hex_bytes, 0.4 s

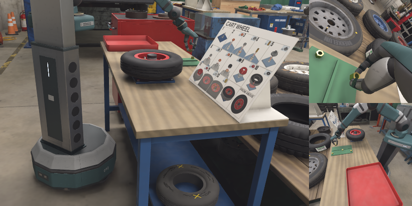R 239 368 1756, 1 100 0, 100 -1 -5, 5, tips 15 32 124, 16 59 125, 7 45 63. Base. Camera 1261, 2 39 92, 100 -5 0

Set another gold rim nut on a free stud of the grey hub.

45855C6388127F0974FFF800800800800800800800800800800800800
